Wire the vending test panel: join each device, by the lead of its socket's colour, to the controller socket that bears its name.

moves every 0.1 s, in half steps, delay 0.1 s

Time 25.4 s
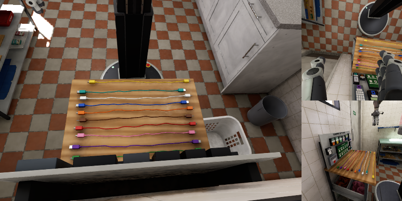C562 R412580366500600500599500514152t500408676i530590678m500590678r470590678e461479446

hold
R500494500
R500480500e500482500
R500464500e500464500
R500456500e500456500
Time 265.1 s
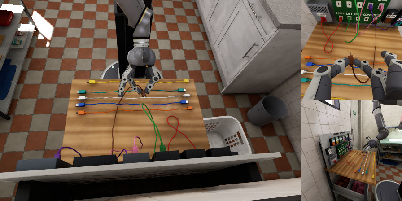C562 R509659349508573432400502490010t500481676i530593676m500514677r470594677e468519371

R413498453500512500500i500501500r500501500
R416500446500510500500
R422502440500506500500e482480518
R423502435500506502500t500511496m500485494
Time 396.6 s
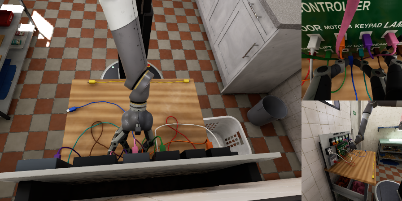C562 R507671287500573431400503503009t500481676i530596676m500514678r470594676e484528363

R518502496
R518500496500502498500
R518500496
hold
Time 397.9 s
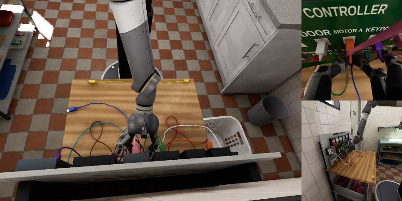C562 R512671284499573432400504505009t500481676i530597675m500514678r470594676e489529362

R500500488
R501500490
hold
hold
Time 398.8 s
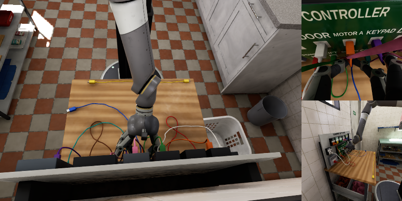C562 R512671283499573432400504505009t500481676i530597675m500514678r470594676e490530362

R501500476
R501502476
R499502476
R499502476
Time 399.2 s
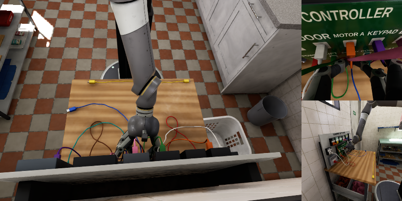C562 R512671282499573432400504505009t500481676i530597675m500514677r470594676e491530361

hold
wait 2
R500500486t500523490i500498501m500466482r500502499
R501500494t500527486i500499500m500460476r500503499
R501502496t500520491i500506497m500470484r500510495
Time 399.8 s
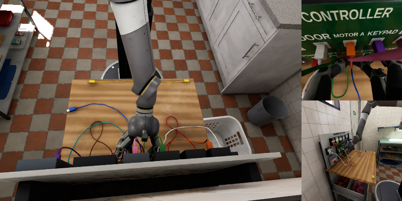C562 R512671282499573432400504505009t500481676i530597675m500514678r470594676e491530361

Rt500506497i500519489m500491495r500517491
Rt500495500i500519488m500506500r500517490
Rt500494501i500517488m500508501r500516489
Rt500493501i500518485m500508501r500515488
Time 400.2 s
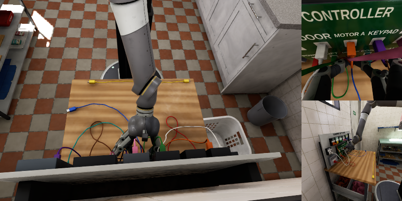C562 R513671282499573432400504505011t500481675i530610668m500516677r470609669e490530361

Rt500494501i500517485
Rt500495500i500516486m500502500r500510492
R494498501t500496500i500512489m500499500r500507494
R493504505501500506500i500509491m500499500r500505496
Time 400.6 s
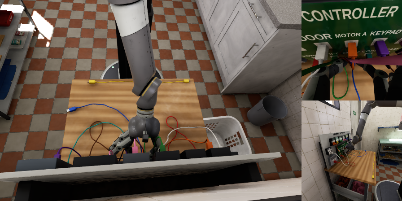C562 R513672281500573432400504505025t500475676i530625657m500523678r470623658e490530361

R491510511501500510500
R493508509t500499500i500503496
Rr500501499
Rt500501500r500498502
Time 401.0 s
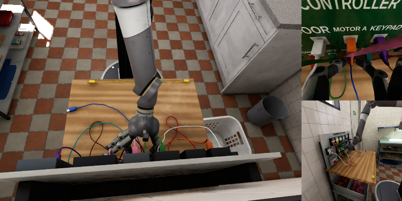C562 R512673283497574432400500505026t500473676i530628653m500522678r470627655e493531361

Rt500503500i500501499m500496500
Rt500505500i500499501m500495500
Ri500499501m500495500
Rt500505500m500495500r500499501
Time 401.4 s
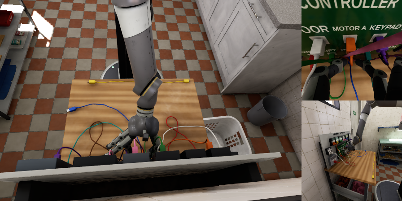C562 R512673283497574432400500505021t500475676i530625657m500520678r470626656e493531361

Rt500505500m500495500
Rt500499500m500495500
Rt500501500m500499500
Rt500514495i500500499m500479491r500497502
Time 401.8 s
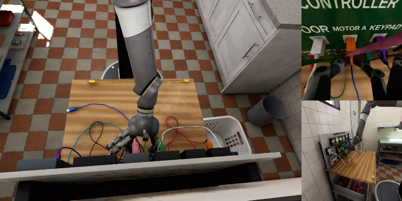C562 R512673283497574432400500505013t500479676i530623659m500516679r470625656e493531361

Rt500528487i500497503m500461477r500494505
Rt500537480i500494505m500450464r500492507
Ri500493506r500492506
R499498492i500492506r500492506
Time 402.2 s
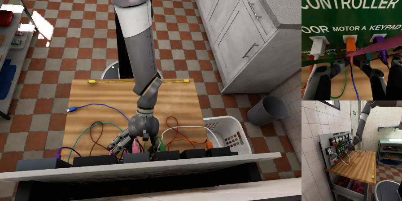C562 R512673283497574432400500505009t500480675i530619662m500513677r470621660e493531361

R500498482i500493505r500492506
R501496474i500495503r500492505
R500496468i500498501r500492505
R500494466r500492505
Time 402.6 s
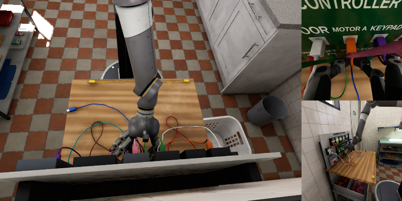C562 R512673282497574433400500505008t500481675i530609670m500513677r470612667e494531361

R499494464i500501499r500492505
Rr500492505
Rr500492504
hold
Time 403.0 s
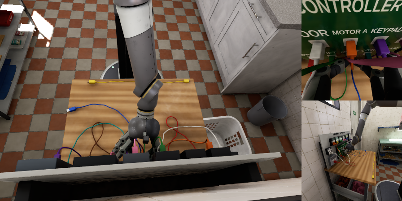C562 R512673281497574433400501506008t500481675i530605672m500513677r470605671e494532361

hold
Rr500495502
hold
R499496474t500534482m500452467
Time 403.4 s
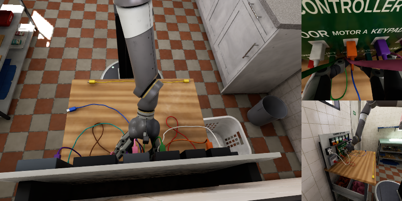C562 R512673281497574433400501506008t500481675i530605672m500513677r470599674e494532361

R500498482t500524489i500508495m500464479r500506497
R501500492t500507498i500518487m500490495r500519489
R501502494t500495501i500515488m500507501r500521487
R500500498t500494501m500509501r500518488
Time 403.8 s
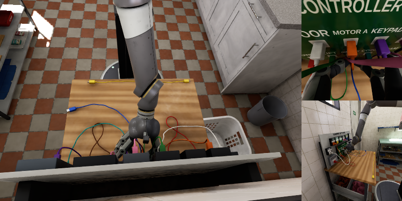C562 R512673281497574432400501506009t500481675i530610669m500514677r470604672e494531361

R499494506t500493501i500511490m500510501r500514488
R498486518t500494501i500511490m500506501r500511490
R495474537i500511490m500502500
R491464554i500508492m500499500r500501499
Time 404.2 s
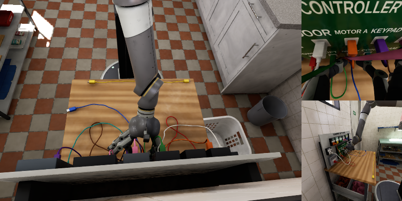C562 R512672283497574432400500505025t500475676i530622659m500523678r470624657e493530361

R487458568500502498500i500505495r500498502
R480462581500506498500i500498502
R471468586500512500500t500501500i500497503
R467474587500518500500t500502500
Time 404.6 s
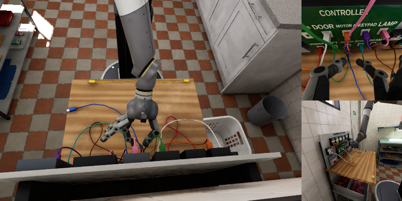C562 R509663298496573432400501507026t500473676i530628653m500523678r470625656e488519365

R462480584500524498500
R460486578500528500500
R460492564500530502500
R464498551500532500500
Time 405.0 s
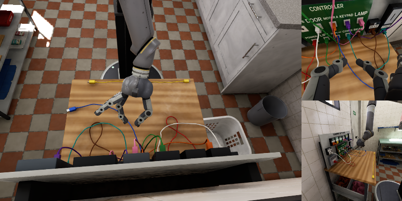C562 R500658316485573434403501524024t500475676i530625656m500523678r470625657e486512369

R467502541500534500500
R468506532500536502500
R469508528500536502500
R469508524500536502500
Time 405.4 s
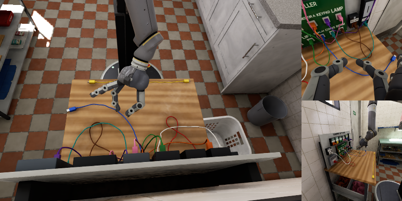C562 R492658326469573439412502547024t500475676i530625656m500523678r470625657e488512368

R465510523500538500500
R465512523500538500500
R464512521500536502500
R464512517502534502500
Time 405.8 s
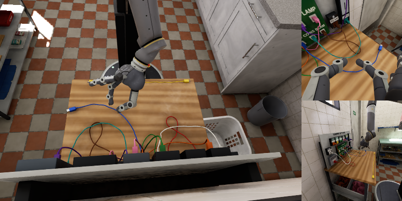C562 R484660332453573451429502570024t500475676i530625656m500523678r470625657e492514367

R464516517502536500500
R462518517500536500500
R462518515500536500500
R461520513500536500500e489522491
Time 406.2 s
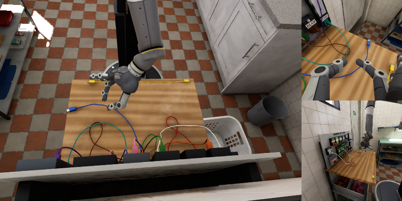C562 R476664336441573465451501587024t500475676i530625656m500523678r470625657e493517365

R459522511500534502500e485528490
R459522509500534502500
R461524509500536500500
R463524509500534500500
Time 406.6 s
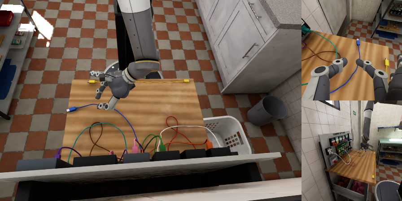C562 R466669339434573483476501597024t500475676i530625656m500523678r470625657e490523364

R465522509500530500500
R471518506500526500500
R480512503500518500500
R488506502500510500500
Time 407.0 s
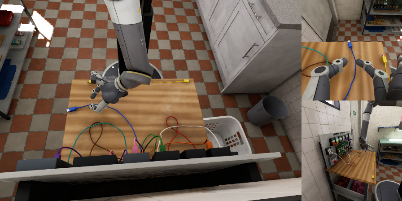C562 R459674341431573499500501600024t500475676i530625656m500523678r470625657e487528362

hold
R498500500500502500500
hold
hold
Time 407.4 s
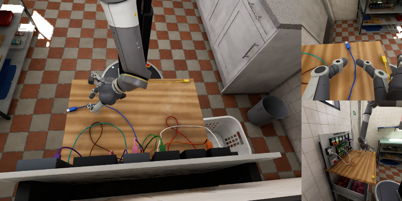C562 R457674342431573502505501600024t500475676i530625656m500523678r470625657e486530362

R492504499500496500500e488504502
R480508499500494500500
R459514495500490500500
R445520493500486500500
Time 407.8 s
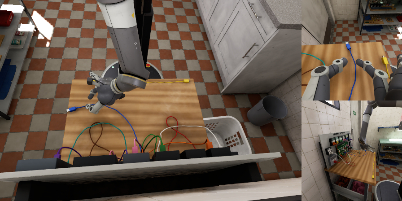C562 R456675341431573501503501600024t500475676i530625656m500523678r470625657e484530362

R439522494500484498500
R439524494500484498500e457516508
R451526494498488500500e461518507
R461526497498490500500e474522503
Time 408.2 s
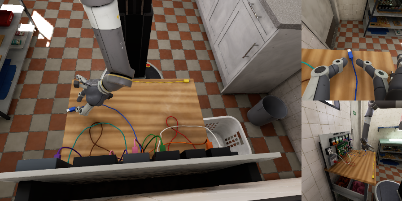C562 R442680340432573494492501600024t500475676i530625656m500523678r470625657e476534363

R480528499
R494528499
R500520498
R500512500t500505500m500496500
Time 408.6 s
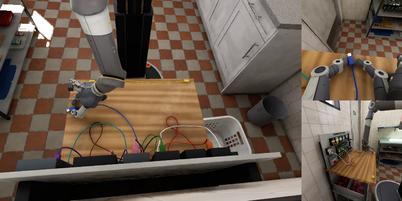C562 R437687339432573490487502599024t500475676i530625656m500523678r470625656e473539363

R501510506t500505500m500495500
R499510510t500505500m500495500
Rt500506500m500495500
Rm500495500
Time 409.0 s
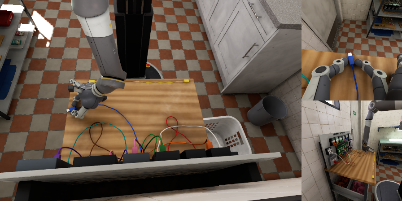C562 R437687339432573490487501599019t500477676i530625656m500519678r470626655e473540363

Rt500507499m500495500
Rt500507499m500498500
Rt500509497i500497503m500490496r500496504
Rt500516493i500495505m500480490r500493506
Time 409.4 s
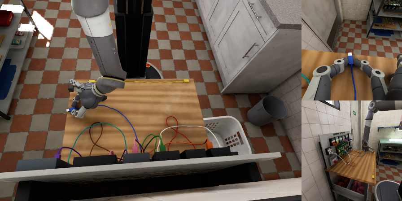C562 R437687339432573490487502599014t500478677i530625656m500515679r470626655e473540363

R499510508t500521490i500493506m500471485
R499504506i500492506m500473487r500493506
R499496504i500492506m500473487r500493506
R500478502496496501500t500519492i500492506r500492506
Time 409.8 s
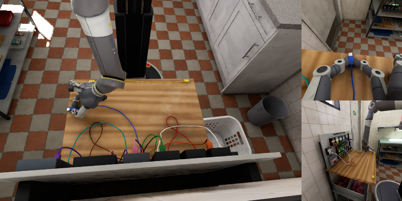C562 R437687339432573491487500599010t500480676i530618663m500513677r470624658e473540363

R504458499496490501500i500492505r500492506
R510444497498482500500t500517493i500492505m500476489r500492506e494442515
R516440496500476500500t500511496i500492505m500484494r500492505
R521442493500472500500t500510497i500492505m500487495r500492505
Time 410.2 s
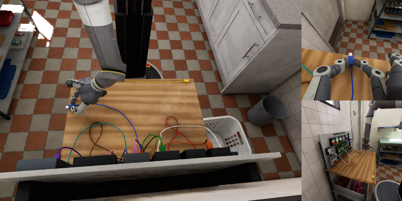C562 R438679339434573485480501598010t500480676i530608669m500513677r470615665e473531365

R527444492500468500500t500509497i500492505m500488495r500492505
R529444492500464500500t500510496i500492504m500486494r500492505
R527448492498464500500t500513495i500495502m500483493r500492505
R526450495498466500500t500515494m500481491r500491504e487452528
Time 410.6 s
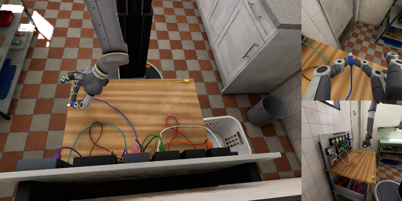C562 R444666337439573469456501590011t500480676i530599675m500514678r470605671e474518370

R527450492500466500500t500516494i500497501m500478490r500492504e486452532
R527450492500464500500t500518492i500498501m500475488
R529452492500464500500t500520491m500473486
R531452488500466500500
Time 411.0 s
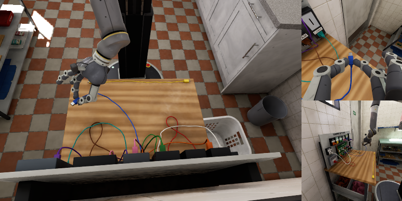C562 R450654335450573454434501575010t500480676i530595676m500514677r470596676e471506376

R532450484500466500500
R535450477500464498500t500519492m500473487
R535450473500464498500
R536452467500464500500
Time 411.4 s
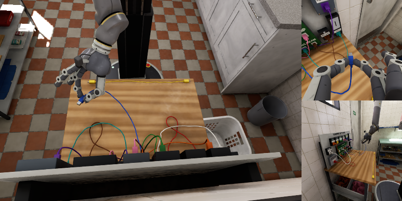C562 R458643331464573442416501554009t500481676i530595676m500514677r470595676e471495385

R539454461500464500500
R540456454500466498500
R538458449500468498500
R534460437500470498500
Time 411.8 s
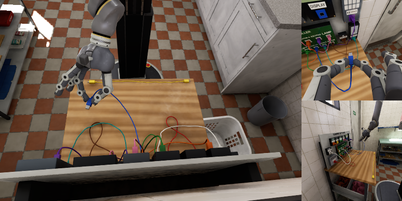C562 R467633323481573435404501529009t500481676i530594676m500514677r470595676e471487393

R533462427500474498500
R532468419500482498500
R527472416500488498500
R523482416500490498500t500514494i500499500m500480491r500499500
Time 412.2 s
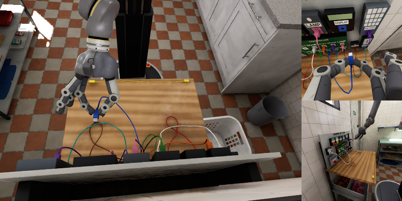C562 R475625307494573432401502511009t500481676i530594676m500514677r470595676e472484395

R518492421500492498500t500516494m500478490
R512502436t500514495m500481492
R506506453498498500500t500516494i500501500m500478490
R502508471t500518492m500476488r500501500
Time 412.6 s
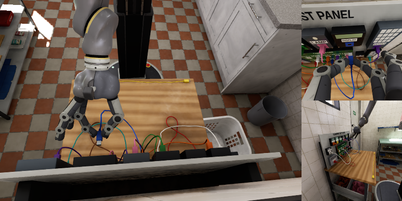C562 R479623290499574432400503505010t500480676i530593677m500514677r470594676e474488390

R500506486t500517493m500477489
Rt500515494i500499500m500480491r500500501
R500500500t500509497m500488496r500499501
Rr500499500
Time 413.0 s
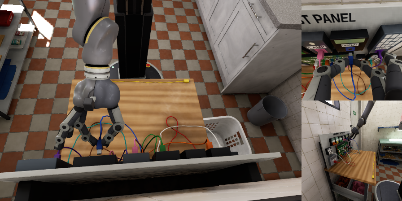C562 R479624285499573432400503504010t500480676i530594677m500514677r470595676e474491387

Rm500488495
R500500498500500498500i500501500
R501500494499502496500
R500500488499506496500
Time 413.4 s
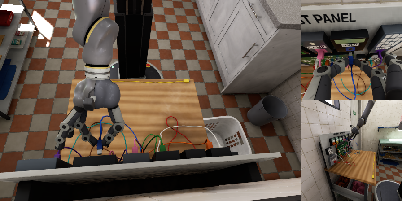C562 R479624285499573432400503504011t500480676i530593677m500514678r470593677e474491387

R502500486
R504500487
R501500490
R501500490
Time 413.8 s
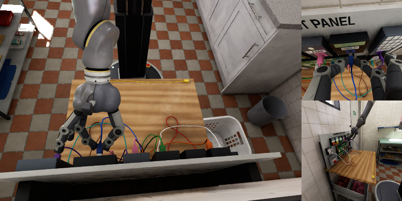C562 R480624282499573432400505507011t500480676i530594676m500514678r470594676e475492386

R501500490
R501500492
Rt500511496m500485494r500501500
R501500494t500513495m500482493
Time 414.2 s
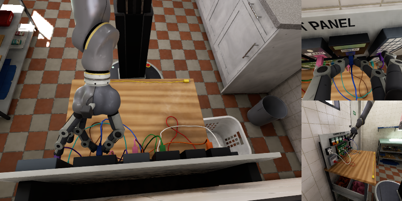C562 R480624281499573432400505507011t500480676i530594677m500514678r470594676e475493385

Rt500515494m500479491
Rt500517493m500476489
R501500494t500519492m500472487
R501500490
R502502486
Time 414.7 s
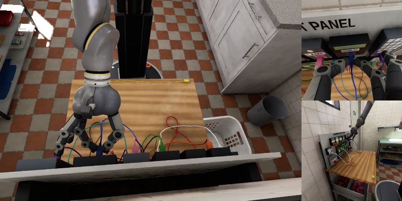C562 R480624281499573432400505507009t500481676i530594677m500514677r470595676e475493385

R502502482
R501502480
R501502478498500500500
R503504477
